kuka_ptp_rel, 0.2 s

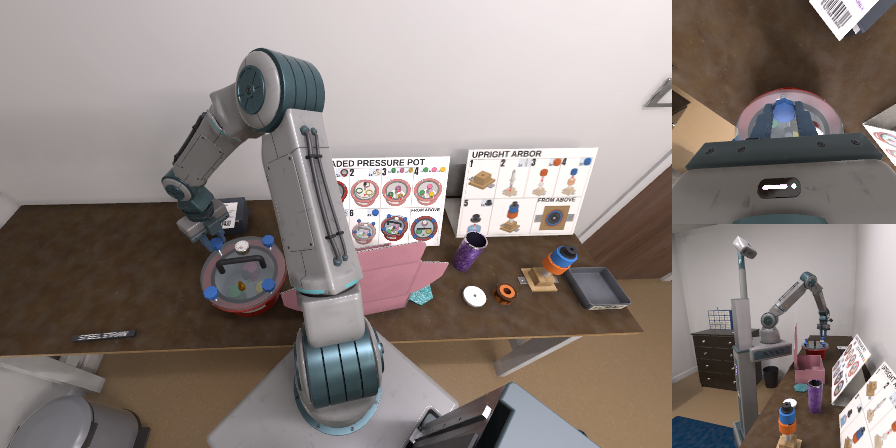R joints 36 42 42 110 -39 43 -157, 554 -28 169, 1 2 -100, 10 -99 -2, 31. Torso joints 592. Base. Head -47 50. Camera -6 94 821, 43 -47 -77, -73 -68 1

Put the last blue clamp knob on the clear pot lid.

PTP_REL {A1 -0.42, A2 0.77, A3 -0.61, A4 -0.11, A5 -0.65, A6 -0.59, A7 0.39}
GRIP(0.0)
